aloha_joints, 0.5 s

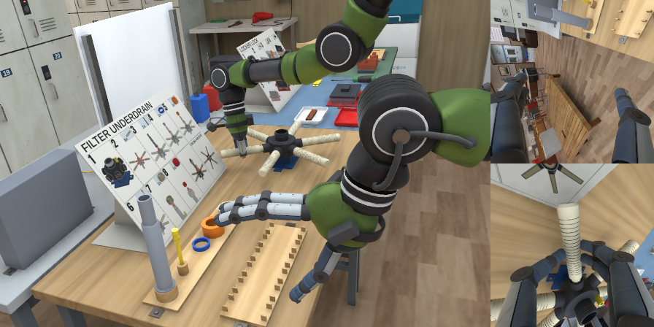R joints 22 26 55 9 -94 49, 560 -452 67, 6 -41 -91, 32 -85 41, 18, tips 0 -17 144, 12 18 146, -12 18 147. L joints 1 -40 141 0 -84 -1, 356 224 246, 83 1 -56, -56 0 -83, 126, tips 0 75 145, 12 -74 147, -12 -74 147. Torso joints 754. Base. Camera 257 630 590, 24 -86 -45, -97 -22 -10
[0.017, -0.707, 2.456, 0.001, -1.469, -0.012, 1.00, 0.000, 0.075, 0.145, 0.012, -0.074, 0.147, -0.012, -0.074, 0.147, 0.387, 0.448, 0.954, 0.157, -1.646, 0.863, 0.14, 0.000, -0.017, 0.144, 0.012, 0.018, 0.146, -0.012, 0.018, 0.147, 0.754, 0.000, 0.000, 0.000]

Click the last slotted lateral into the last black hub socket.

[0.017, -0.707, 2.456, 0.001, -1.468, -0.012, 1.00, 0.000, 0.075, 0.145, 0.012, -0.074, 0.147, -0.012, -0.074, 0.147, 0.397, 0.425, 0.991, 0.155, -1.661, 0.856, 0.02, 0.000, 0.003, 0.135, 0.012, -0.001, 0.138, -0.012, -0.003, 0.138, 0.754, 0.000, 0.000, 0.000]
